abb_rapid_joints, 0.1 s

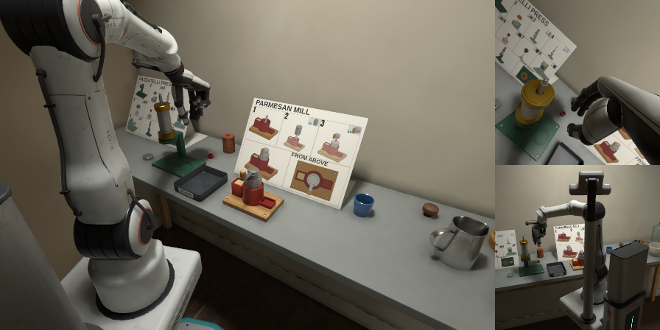R joints -11 -2 109 -33 48 22, 614 79 1034, -2 0 -100, 98 -21 -2, 29, tips 22 41 176, 33 93 178, 9 91 177, -14 57 94, -30 56 84. Torso joints 434. Base. Camera -266 -342 1388, 84 20 -51, 22 -98 -1
MoveAbsJ [-11.2,-1.9,108.7,-33.1,48.0,22.3], vmax, fine, tool0;
g_MoveTo 29.5;
Set_thumb [21.8,41.3,176.4];
Set_index [33.1,92.9,177.8];
Set_middle [8.9,91.1,177.4];
Set_ring [-14.0,57.3,93.6];
Set_little [-30.2,55.6,84.1];
Set_torso [433.6];
Set_base [0.0,0.0,0.0];

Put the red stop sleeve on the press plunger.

MoveAbsJ [-7.4,3.8,111.0,-26.7,35.5,18.1], vmax, fine, tool0;
g_MoveTo 19.1;
Set_thumb [21.8,51.3,174.4];
Set_index [33.1,88.9,176.8];
Set_middle [8.9,87.1,176.4];
Set_ring [-14.0,57.3,89.6];
Set_little [-30.2,56.6,81.1];
